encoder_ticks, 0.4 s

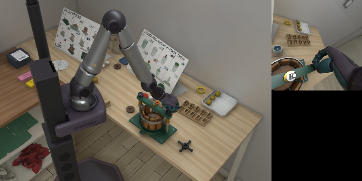R joints 6 28 -17 127 150 14 -147, 467 -138 191, 1 0 -100, 94 -34 1, 0, tips 26 50 118, 23 61 125, 6 66 126, -10 42 59, -22 41 53. Torso joints 747. Base. Camera -184 -1083 1391, 32 66 -68, 90 -43 1
2119,2369,1858,3494,3757,2207,374,0,26,50,118,23,61,125,6,66,126,-10,42,59,-22,41,53,747,0,0,2048

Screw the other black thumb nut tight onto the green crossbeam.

2119,2370,1857,3497,3755,2205,372,52,14,12,124,24,77,126,6,78,125,-10,40,66,-22,40,58,747,0,0,2048
